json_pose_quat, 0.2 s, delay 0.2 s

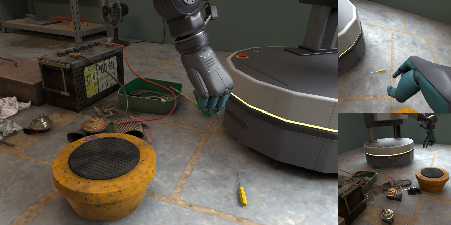R 518 204 267, -13 -40 -90, -38 86 -33, 10, tips 15 27 122, 15 68 123, 6 36 87, -9 31 78, -18 32 70. Camera 793 685 517, -31 -84 -45, -94 34 3
{"arm": {"position": [0.518, 0.204, 0.267], "rotation": [0.105, 0.179, -0.959, 0.191], "gripper": 0.010, "thumb": [0.015, 0.027, 0.122], "index": [0.015, 0.068, 0.123], "middle": [0.006, 0.036, 0.087], "ring": [-0.009, 0.031, 0.078], "little": [-0.018, 0.032, 0.070]}}

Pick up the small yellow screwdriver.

{"arm": {"position": [0.480, 0.232, 0.267], "rotation": [0.119, 0.324, -0.924, 0.164], "little": [-0.017, 0.032, 0.070]}}
